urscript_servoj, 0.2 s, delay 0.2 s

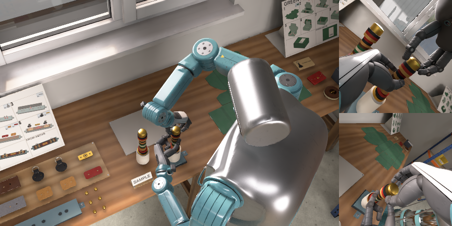R joints 88 11 -110 94 98 -104 -156, 350 -113 230, 0 0 -100, -49 -87 0, 39, tips 15 20 124, 24 74 125, 6 73 125. L joints 2 5 -36 79 117 -28 -29, 351 -109 171, -13 -99 -4, -99 13 0, 12, tips 16 -29 124, 16 -66 125, 6 -45 63. Torso joints 421. Base. Camera -52 675 1558, 29 -51 -81, -84 -54 4
servoj([1.5344, 0.1872, -1.9189, 1.6413, 1.7114, -1.8106, -2.7210]) # right
rq_move(152) # right
set_thumb([0.015, 0.020, 0.124]) # right
set_index([0.024, 0.074, 0.125]) # right
set_middle([0.006, 0.073, 0.125]) # right
servoj([0.0360, 0.0817, -0.6239, 1.3860, 2.0474, -0.4900, -0.5040]) # left
rq_move(224) # left
set_thumb([0.016, -0.029, 0.124]) # left
set_index([0.016, -0.066, 0.125]) # left
set_middle([0.006, -0.045, 0.063]) # left
set_torso([0.421])
set_base([0.000, 0.000, 0.0000])

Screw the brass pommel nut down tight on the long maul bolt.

servoj([1.5339, 0.1875, -1.9184, 1.6405, 1.7128, -1.8100, -2.7184]) # right
rq_move(192) # right
set_thumb([0.016, 0.034, 0.122]) # right
set_index([0.023, 0.065, 0.125]) # right
set_middle([0.006, 0.065, 0.124]) # right
servoj([0.0360, 0.0826, -0.6245, 1.3871, 2.0473, -0.4893, -0.5028]) # left
rq_move(255) # left
set_thumb([0.018, -0.046, 0.119]) # left
set_index([0.018, -0.048, 0.119]) # left
set_middle([0.006, -0.044, 0.063]) # left
set_base([0.000, 0.000, -0.0002])
